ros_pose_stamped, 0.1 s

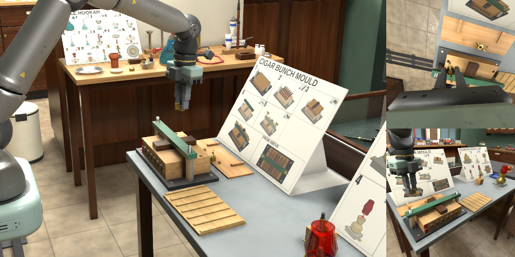R 577 95 153, -8 0 -100, 32 -95 -3, 19. Camera 42 -1221 612, 37 86 -35, 92 -40 0
pose: {position: {x: 0.5774, y: 0.0950, z: 0.1535}, orientation: {x: -0.986, y: -0.162, z: 0.041, w: 0.007}}
gripper: {position: 0.0187}

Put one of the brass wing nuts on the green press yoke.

pose: {position: {x: 0.5584, y: 0.1074, z: 0.1535}, orientation: {x: -0.937, y: -0.348, z: 0.028, w: 0.010}}
gripper: {position: 0.0095}
